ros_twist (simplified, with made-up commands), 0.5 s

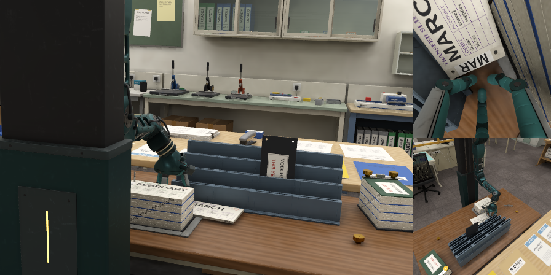R 367 -58 15, 0 0 -100, -46 89 0, 24, tips 0 -20 152, 18 10 153, -17 10 152. Base. Camera -815 -430 461, 96 21 -19, 23 -97 4

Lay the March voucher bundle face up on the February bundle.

twist: {linear: {x: -0.003, y: -0.025, z: 0.006}, angular: {x: 0.00, y: 0.00, z: 0.02}}
gripper: {position: 0.024}
thumb: {thumb_x: 0.000, thumb_y: 0.000, thumb_z: 0.000}
index: {index_x: 0.000, index_y: 0.000, index_z: 0.000}
middle: {middle_x: 0.000, middle_y: 0.000, middle_z: 0.000}
cmd_vel: {linear: {x: 0.000, y: 0.000}, angular: {z: 0.000}}
